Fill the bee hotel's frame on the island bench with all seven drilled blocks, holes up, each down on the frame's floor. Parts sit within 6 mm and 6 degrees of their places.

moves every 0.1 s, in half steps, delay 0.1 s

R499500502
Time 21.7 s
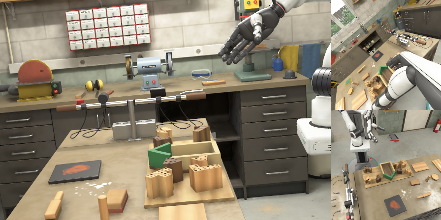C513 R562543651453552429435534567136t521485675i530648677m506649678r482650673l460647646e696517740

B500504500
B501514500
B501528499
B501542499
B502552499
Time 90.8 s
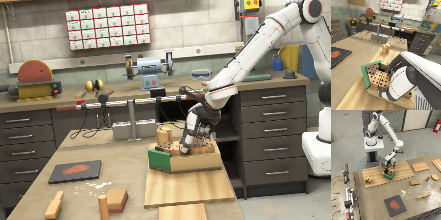C513 R505624634456590501503500600037t521527676i521606678m509564589r486561579l469560572e616516641

Ri500504500m500497510r500497509l501497507
Rt500498500i500501500m500498511r500497509l501498505
Rt501500500m499500508r500499504l501498507
Rm499501506r500500503l501499506
Rr500500503l501499505
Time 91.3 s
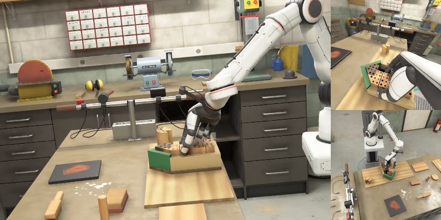C513 R505624634456590501503500600041t521523676i521610678m509561602r486557588l469556580e616516641

Rm500500502r500500503
Rr500500503l500500501
R503492503l500500501
R503480503r500500502
R501468509501496498500t500496500i500504500
R496456518499488496500
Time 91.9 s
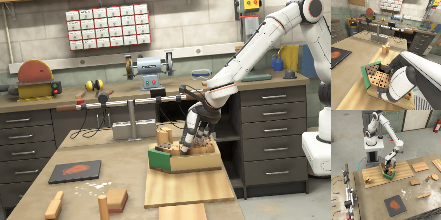C513 R505622634455590501503500600041t521523676i521610678m509562605r486557593l470556585e617515642

R492456531499478491500
R489466547500468487500
R486480558500462485500
R484490562500458485500
R483494566500454485500
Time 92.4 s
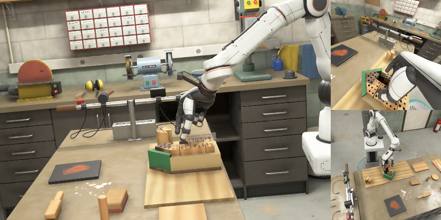C513 R503614643465593491480501598047t521520676i521614678m509562605r486557594l470556585e625511650

R483496566500452487500
R484498564502452488500
R482498562501454490500
R484496558502456492500
R486496556502458494500
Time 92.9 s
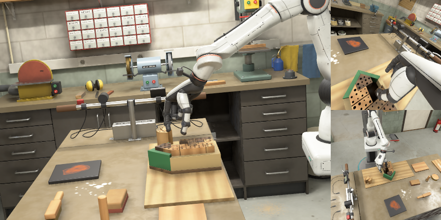C513 R499614659485597480440507580047t521520676i521614678m509562605r486557594l470556585e627509658

R488498551501462496500
R487498548503464497500
R488498544505466497500
R489498543504466499500
R491498541502468501500
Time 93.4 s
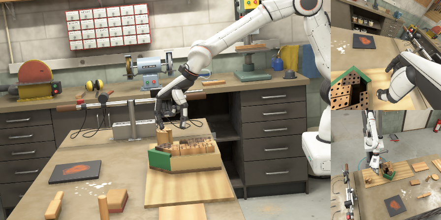C513 R495613673498598480416509553047t521520676i521614678m509562605r486557594l470556585e624510663

R490498543504468501500
R490498543506466502500
R490496545506464502500
R489498547506462502500
R489498549507460504500
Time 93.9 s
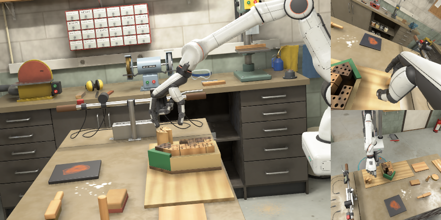C513 R493613684504599484403507524047t521520676i521614678m509562605r486557594l470556585e619513669

R490500551507458504500
R491500556508456507500
R489508555510456507500
R489522553510458507500
R492528544508466507500
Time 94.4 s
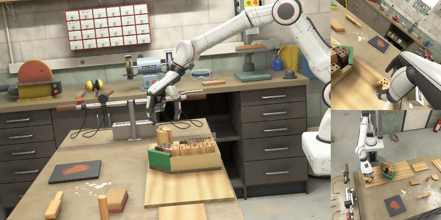C513 R489614699504600494401503484047t521520676i521614678m509562605r486557594l470556585e611518677

R496526532506476506500
R498516518505486504500
R502506507501494503500
hold
R502498501
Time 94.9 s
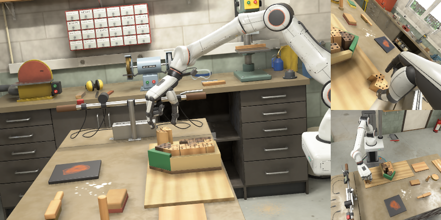C513 R487620707500600500406500465047t521520676i521614678m509562605r486557594l470556585e606522682

hold
hold
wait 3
R503498497
hold
hold
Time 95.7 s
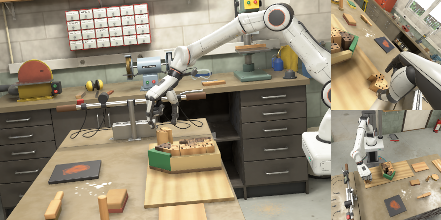C513 R487620707500600500406500465047t521520676i521614678m509562605r486557594l470556585e606522682

hold
R501504498
R499512497
R499522497
R500524500t500505500i500497500
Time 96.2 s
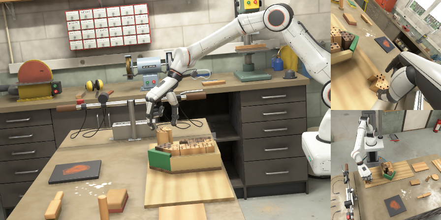C513 R487622706500600500406500465047t521520676i521614678m509562605r486557594l470556585e605523682

R502522501t500510500i500492500
R502514501t500513500i500488500
Rt500505500i500493500
Rt501504499i501495499m500500499r500500499l501500499
Rt501516497i502484497m500500496r500500496l501500496
Rt502528493i503473493m500500495
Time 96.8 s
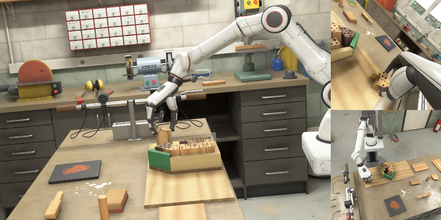C513 R487626706500600500406500465034t521528676i521605678m509562605r486557594l470556585e604524683

R503496499500502500500t502529493i503472493m500500495r500500496l501501496
R504486493501506498500t503532492i504469492m500500496r500500496l501501496
R505472483501514498500m500500496r500500496
R507454471499524497500m500500496r500501496l500501497
R508440463499532496500i503469492m500500496r500501496l500501497
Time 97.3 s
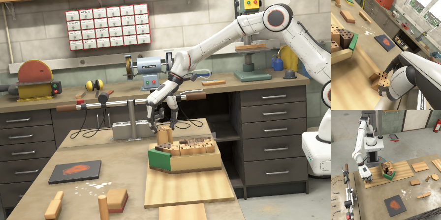C513 R487624705501600500405501470031t522531676i522604678m509562597r486557587l470557578e606522681

R508432461499536496500m501500496r500501496l500501497
R509434459499538496500m501500496r499501497l500501497
R510442461499538496500
R508450461500538494500m500502498r499502498l500501498
R508464461502536494500
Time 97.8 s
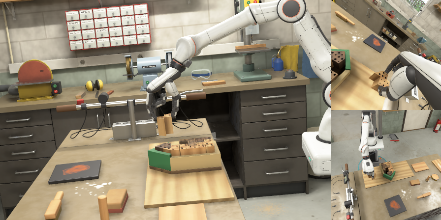C513 R489608694504600497400504503031t522531676i522604678m510562591r486558581l469559574e616514672

R509478459502538494500
R511488457502540494500m500501499r500502499
R511496457502542494500
R510498455504544495500
R511498453504546495500
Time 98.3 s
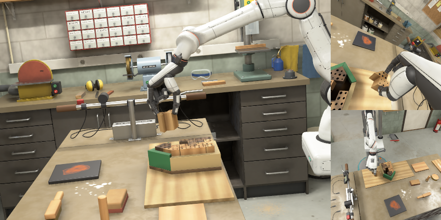C513 R492603683507600495409509540032t522531676i522604678m510564589r486560580l469559572e620512665

R511498451505548497500
R513500452505550497500
R513500452505548497500
R511500451505548497500
R514500450505550497500
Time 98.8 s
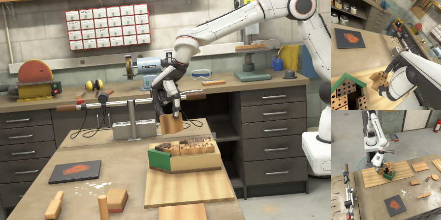C513 R494602670506600495435508576032t522531676i522604678m510564589r486561580l469559572e617513658

R514500450504550499500
R514500450504550501500
R514500450504548501500
R513502454504544501500
R513504458504540501500
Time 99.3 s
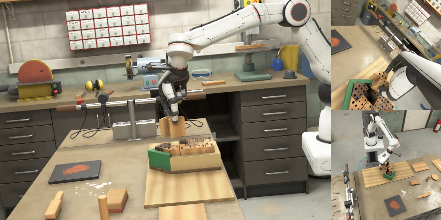C513 R496602658502600497472503596032t522531676i522604678m510564589r486561580l469559572e608518650

R512508468502532501500
R509512480501522498500
R505508491501510498500
hold
R504498501
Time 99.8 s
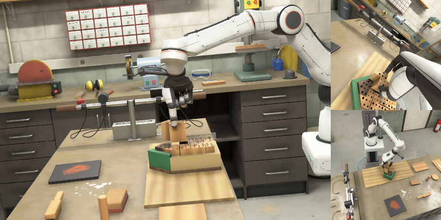C513 R498604649499600500502500600032t522531676i522604678m510564589r486561580l469559572e602524645

hold
hold
R504498501498500499500
hold
hold
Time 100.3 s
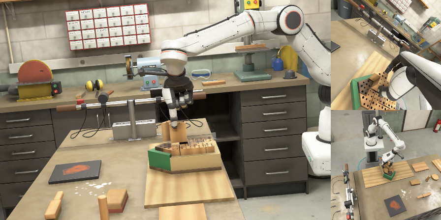C513 R498604649500600500502500600032t522531676i522604678m510564589r486561580l469559572e601524645

hold
hold
hold
R501498504
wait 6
R504498501
R506500502
R506502500499500502500
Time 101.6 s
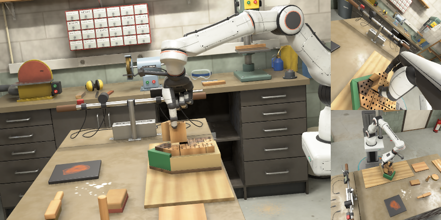C513 R498604649500600500502500600032t522531676i522604678m510564589r486561580l469559572e601524645

R504502501
R504504501
R503506503
R502508501
R502508501
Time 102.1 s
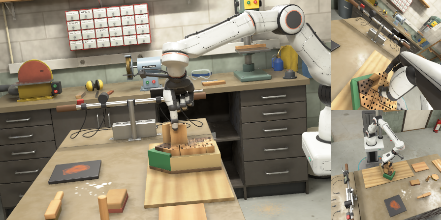C513 R499606649499600499502501600032t522531676i522604678m510564589r486561580l469559572e602523645

R504510501
R504510501500498500500
R504508501
R502508501500500500500
R501508503500502500500
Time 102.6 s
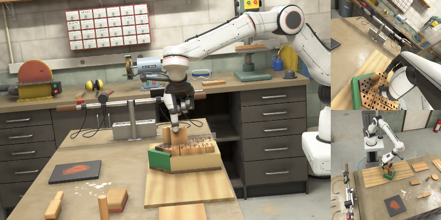C513 R499609649500600499501501600032t522531676i522604678m510564589r486561580l469559572e602524645

R501508503
R501510503
R502510501
R501508503
R501508503
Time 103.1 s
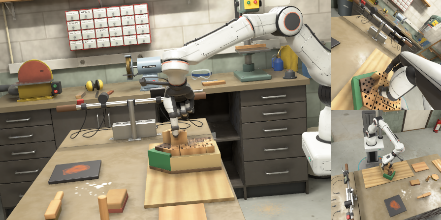C513 R499613649500600500502500600032t522531676i522604678m510564589r486561580l469559572e600525645

R503508503
R503508503
R501508503499498502500
R501510503
R502508501
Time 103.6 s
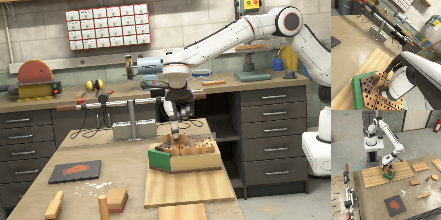C513 R498616649499600499501501600032t522531676i522604678m510564589r486561580l469559572e600525645

R502508501
R502508501
R503508503
R503504503
hold
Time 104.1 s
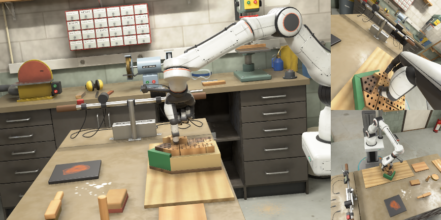C513 R499619649499600499501501600032t522531676i522604678m510564589r486561580l469559572e600525645

hold
R501500503
R499502502t502524495i503476495
Rt501508499i501492499
Rt500499500i500501500
R501498503t500499500i500501500
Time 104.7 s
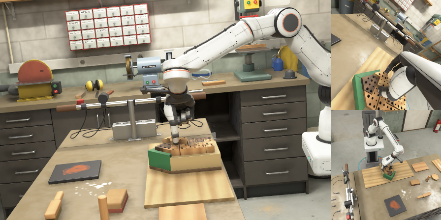C513 R498619649499600499501501600034t522529676i522605678m510564589r486561580l469559572e599526645

Rt500499500i500502500
Rt500498500i500502500
R504496501t500495500i500503500m500499505r500499502l501498503
R508488502500500506500m500498510r500499505l500498505
R514476502500500513500m499497511r500498505l501496506
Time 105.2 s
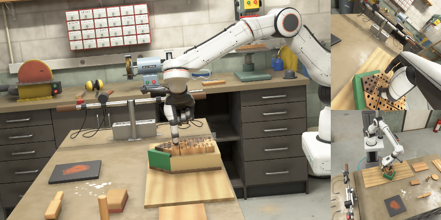C513 R498619649499600500501500600040t521525676i522608678m510563592r486560581l469558574e599526645

R522458503499500523500t500493500i500507500m499500508r500498509l501498507
R529444503501500530500t500488500i500512500m500500506l500500505
R533434502501500536500t500486500i500514500m500500504r500499507l500501504
R533432502501500538500r500500503l501500503
R529436503500502532500m500500501r500500502l501500502
